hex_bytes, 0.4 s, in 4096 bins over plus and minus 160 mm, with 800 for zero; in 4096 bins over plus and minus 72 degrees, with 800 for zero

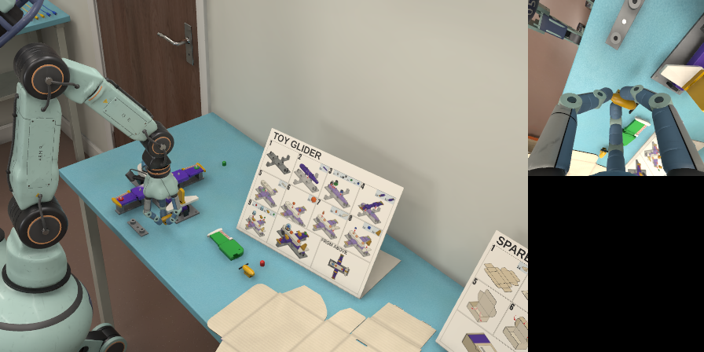R -265 1226 1546, 0 100 -1, 79 0 62, 13, tips 0 -14 146, 14 7 146, -13 7 147. Base. Camera 1300, 0 57 82, 100 0 0

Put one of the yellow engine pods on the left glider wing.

C4A90A7807FD80230AFFB8008008007F6811801800800800800800800
